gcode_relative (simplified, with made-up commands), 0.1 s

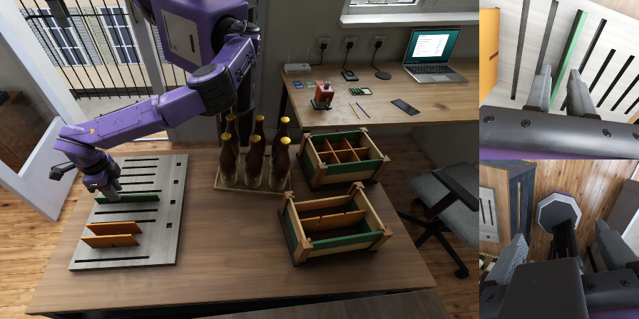R 402 -241 413, 0 0 -100, -35 -94 0, 94. L 593 215 86, -1 0 -100, -58 -81 0, 24. Base. Camera 611 753 669, -47 -46 -75, -70 72 0

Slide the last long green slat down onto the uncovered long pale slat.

T1 G91 G1 X-0.7 Y0.7 Z0.1
T2 G91 G1 X6.9 Y-9.2 Z-2.3 A-0.2 B-0.5 C-3.0 S24.0
